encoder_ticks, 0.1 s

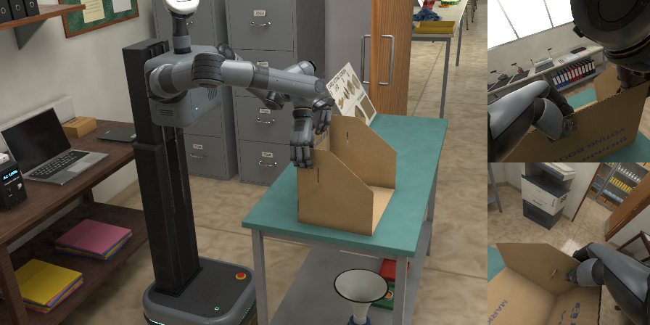R joints 103 50 -105 85 -92 88 -33, 584 -153 233, 18 13 -98, -1 -99 -13, 1, tips 16 56 121, 26 74 124, 6 73 124, -15 73 121. L joints 33 32 -21 115 -147 80 -131, 554 13 268, 12 -36 -93, -99 2 -14, 0, tips 18 -33 122, 23 -46 123, 6 -46 123, -13 -48 121. Torso joints 686. Base. Camera 1084 -1610 937, -41 81 -41, 90 43 -7
3221,2617,853,3016,997,3049,1672,1,16,56,121,26,74,124,6,73,124,-15,73,121,2429,2414,1811,3352,373,2958,557,0,18,-33,122,23,-46,123,6,-46,123,-13,-48,121,686,0,0,2048

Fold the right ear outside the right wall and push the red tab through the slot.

3218,2622,850,3011,997,3051,1666,0,16,55,121,26,75,124,6,74,124,-15,74,121,2423,2413,1803,3341,366,2950,553,0,21,-63,108,22,-28,113,6,-37,119,-13,-48,121,685,0,0,2048
